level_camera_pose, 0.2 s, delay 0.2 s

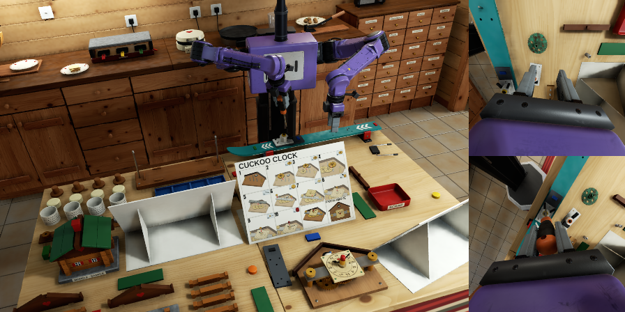R 157 801 1543, 19 95 24, 82 -2 -57, 33. L 361 867 1438, -1 100 1, 7 1 -100, 42. Base. Camera 1078, -4 57 82, 100 6 0
R539700636519595524582498443033 L590717609499600501507501400042 B500500500

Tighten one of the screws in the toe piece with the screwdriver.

R535707637501600503600499497000 L591717609500600501507501400042
